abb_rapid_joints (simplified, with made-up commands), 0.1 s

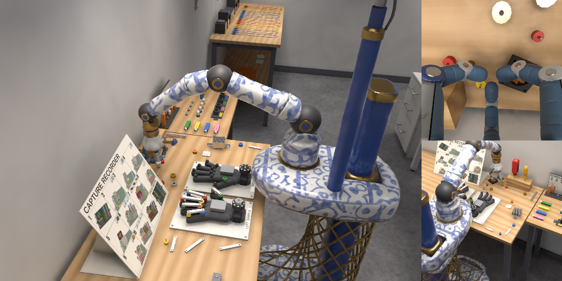R joints -1 62 -3 67 -2 56 -58, 631 -21 56, -8 -7 -99, 51 85 -10, 13, tips 0 -15 133, 13 8 132, -13 7 132. Torso joints 590. Base. Camera 192 1242 1013, 14 -83 -54, -98 -18 3
MoveAbsJ [-1.1,61.8,-2.6,66.6,-2.1,56.0,-58.1], v10, fine, tool0;
g_MoveTo 13.4;
Set_thumb [0.0,-14.7,132.6];
Set_index [13.0,7.5,132.1];
Set_middle [-12.7,7.0,132.3];
Set_torso [590.3];
Set_base [0.0,0.0,0.0];

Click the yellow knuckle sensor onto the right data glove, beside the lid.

MoveAbsJ [-0.2,68.8,-4.5,52.5,-0.2,62.9,-51.1], v600, fine, tool0;
g_MoveTo 13.3;
Set_thumb [0.0,-14.5,132.2];
Set_index [13.3,7.6,132.3];
Set_middle [-12.9,7.1,132.5];
